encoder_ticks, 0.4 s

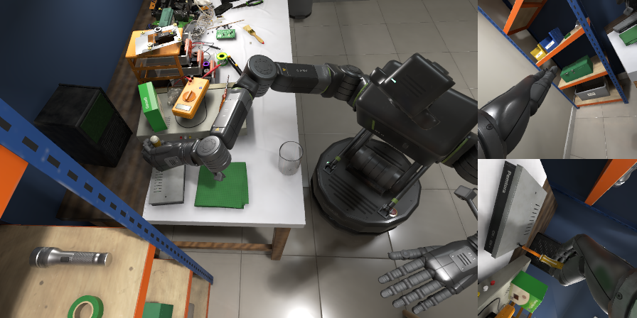R joints 142 31 -112 63 41 -87 4, 766 -439 885, -13 -94 -32, 99 -10 -11, 14, tips 15 31 124, 20 59 125, 4 61 124, -12 59 121, -27 58 110. L joints 138 74 -75 128 77 -64 42, 558 227 879, 39 -14 -91, -85 31 -42, 30, tips 56 -104 75, 27 -144 97, 5 -154 101, -18 -145 98, -39 -121 88. Torso joints 22. Camera 847 73 1530, -30 -42 -86, -74 67 -7
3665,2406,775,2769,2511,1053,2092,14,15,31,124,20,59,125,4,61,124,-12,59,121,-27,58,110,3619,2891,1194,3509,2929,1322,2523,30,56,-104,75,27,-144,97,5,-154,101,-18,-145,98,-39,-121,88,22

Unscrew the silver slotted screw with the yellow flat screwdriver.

3593,2232,775,2428,2516,999,2067,0,20,73,101,19,31,111,4,50,119,-12,54,119,-27,58,110,3619,2891,1194,3510,2929,1322,2523,31,55,-103,74,27,-144,97,5,-155,100,-18,-145,98,-40,-123,85,22
